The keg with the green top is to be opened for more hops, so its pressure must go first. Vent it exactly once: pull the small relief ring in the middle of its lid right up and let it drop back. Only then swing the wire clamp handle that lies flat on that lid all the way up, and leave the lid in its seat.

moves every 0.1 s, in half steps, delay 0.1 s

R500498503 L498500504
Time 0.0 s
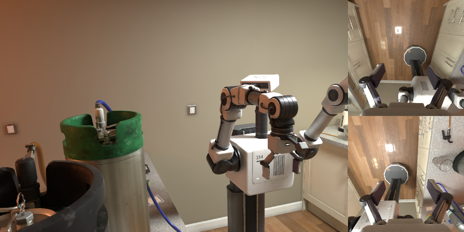C511 R580592450500600500403500475096e560539528 L701562482500600500403500475096e683545549

R500494503 L498496504
R500484503e502490493 L500486503e503492490
R500470503e502474493 L500470503e502476493
R500456503e502460493 L500454503e503462490
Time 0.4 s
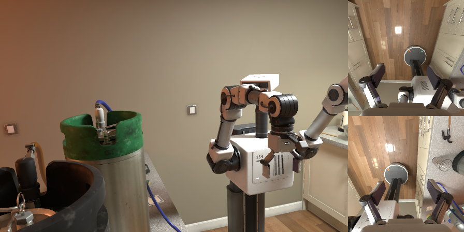C511 R580590450500600500403500475096e560538527 L701560481500600500403500475096e683545549

R498444504e502456493 L499442506e505464483
R498440504e501456492 L499440506e505466481
R500442503e501456492 L498444504e503464485
R500448503e504456492 L500450503e501460489
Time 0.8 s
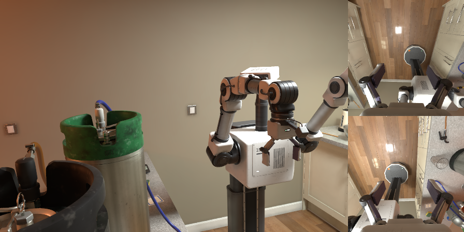C511 R580580450500600500403500475096e560529528 L701549482500600500403500475096e684536548

R500452503e502456493 L498454504e501458492
R500452503e502458493 L498452504e501460492
R500450503e501458492 L498450504e501460492
R500450503e501456492 L498452504e503458490
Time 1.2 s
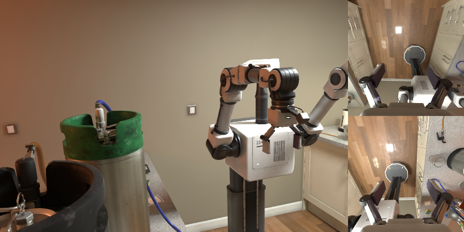C511 R580572450500600500403500475096e560520528 L701541481500600500403500475096e683527547

R500454503e501456492 L499454506e502458493
R500454503e502458493 L501454504e502458493
R500460503e502458493 L501460504e502454499
R498470504e502464493 L498472504e500458503
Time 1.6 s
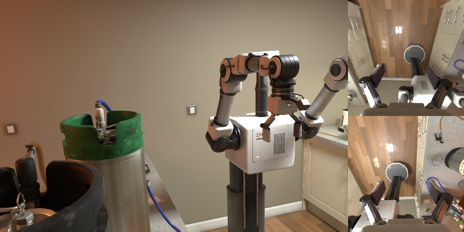C511 R580561450500600500403500475096e560511527 L701531481500600500403500475096e683518548

hold
hold
hold
hold
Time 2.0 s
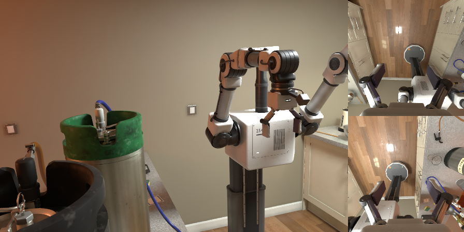C511 R580559451500600500403500475096e560505528 L700528482500600500403500475096e683511549

hold
R497496502
R484490502498506501500 L499498506
R463480501496514501500
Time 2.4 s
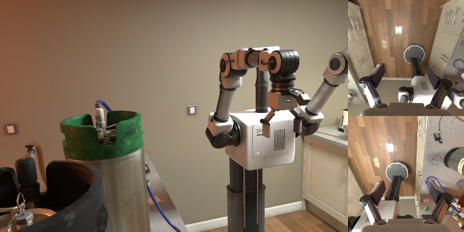C511 R580559450500600500403500475096e560506528 L701528481500600500403500475096e683512549

R429466497492528503500
R399454495490540503500
R380446493488546504500
R371444492485550504500
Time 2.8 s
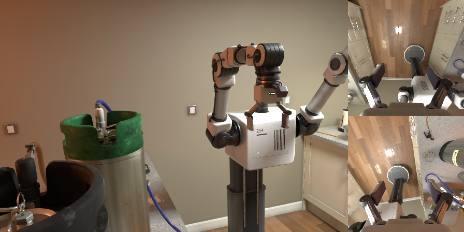C511 R569553449498600496400498491096e552504529 L701528481500600500403500475096e683512549

R369442492484552505500
R373442494482552506500
R374442495482550506500
R374442495481552508500
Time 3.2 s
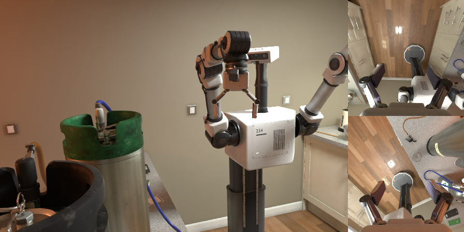C511 R541542447493599486404497528096e537504532 L700528481500600500403500475096e683512549

R373444494479552506500
R371444495477554506500
R369446496475552507500
R374446498475552507500
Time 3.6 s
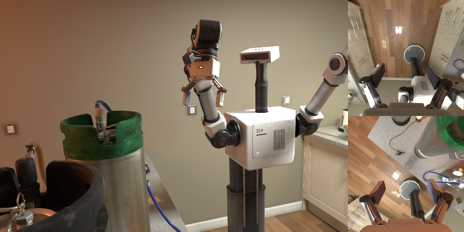C511 R517531445484596477419501559096e525506532 L700528481500600500403500475096e683512549

R386452498475546507500
R408462499478538507500
R437472501484528505500
R461480503488518504500
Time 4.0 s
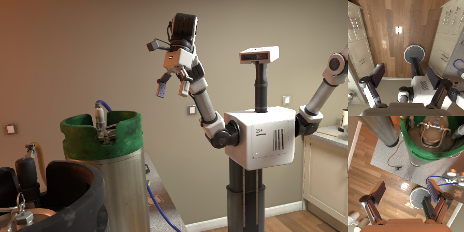C511 R496523445474591469439510579096e518509532 L700528481500600500403500475096e683512549

R482488504494510502500
hold
hold
hold
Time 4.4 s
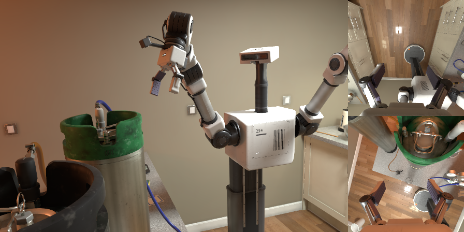C511 R492522445471590467444512582096e516509532 L700528481500600500403500475096e683512549

hold
hold
R505496506
R506496508
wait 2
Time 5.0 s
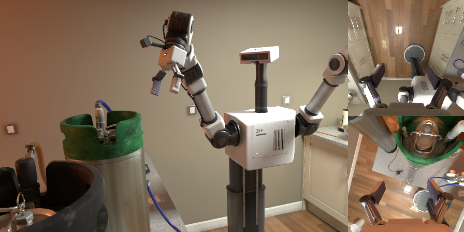C511 R492521445471590467444512582096e517509532 L700528481500600500403500475096e683512549

hold
R488494501502498509500
R472486497505496519477
R447476491511494537500
R428468486518492549460
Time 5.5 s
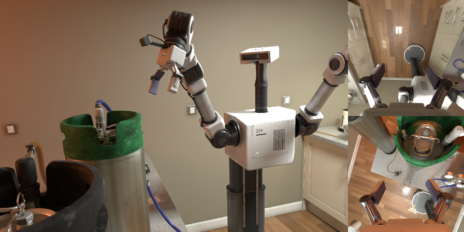C511 R490520445467589468442508581094e517510531 L700528481500600500403500475096e683512549

R411466481522492557466
R403472480524494560486
R401496481521496552500
R405518483519498544500
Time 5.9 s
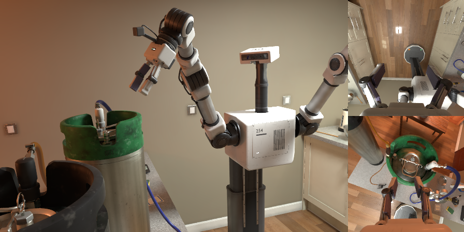C511 R474515441441577477441477577042e521515518 L700528481500600500403500475096e683512549

R429534490513498526500
R456534496
R481524502
R494512502
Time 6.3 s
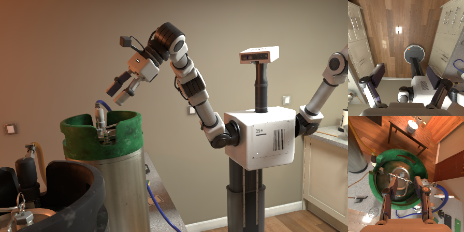C511 R459520437427566483446459573042e516520516 L700528481500600500403500475096e683512549

R502504503498500501500
hold
hold
hold
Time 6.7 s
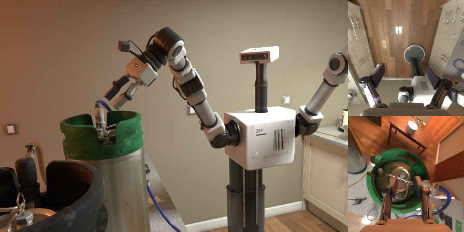C511 R458522437426566483446459573042e515520517 L701528481500600500403500475096e683512549

hold
hold
hold
hold
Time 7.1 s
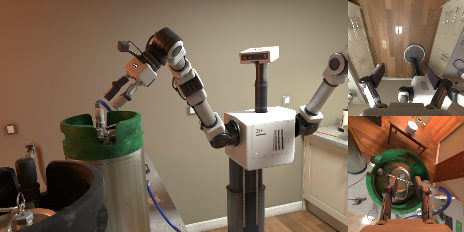C511 R458522437427566483446459574042e515520517 L700528481500600500403500475096e683512549

R502498506
hold
hold
R502498506
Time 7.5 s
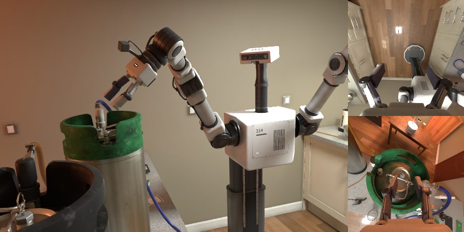C511 R458522437427566483446459574042e515519517 L700528481500600500403500475096e683512549

hold
R498506504
R488524501
R476542499
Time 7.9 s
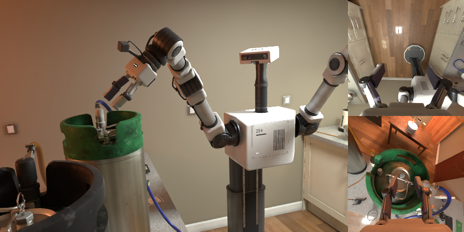C511 R458523437427566482446459574042e514519517 L700528481500600500403500475096e683512549

R466550496
R463550496
R468542495
R478530497
